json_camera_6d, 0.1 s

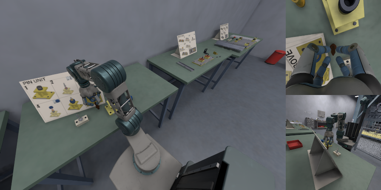R -355 49 701, 0 69 72, -46 64 -62, 31, tips 0 -25 158, 25 0 157, 0 25 157, -25 0 157. Base. Camera 628, 0 -70 -72
{"arm": {"position": [-0.355, 0.049, 0.701], "rotation": [0.890, 0.330, -0.316, -0.457, 0.640, -0.618], "gripper": 0.031, "thumb": [0.000, -0.025, 0.158], "index": [0.025, 0.000, 0.157], "middle": [0.000, 0.025, 0.157], "ring": [-0.025, 0.000, 0.157]}, "base": [0.000, 0.000, 0.000]}

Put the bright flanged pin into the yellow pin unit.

{"arm": {"position": [-0.362, 0.029, 0.668], "rotation": [0.889, 0.328, -0.318, -0.457, 0.640, -0.618], "gripper": 0.031, "thumb": [0.000, -0.025, 0.158], "index": [0.025, 0.000, 0.157], "middle": [0.000, 0.025, 0.157], "ring": [-0.026, 0.000, 0.157]}, "base": [0.000, 0.000, 0.000]}
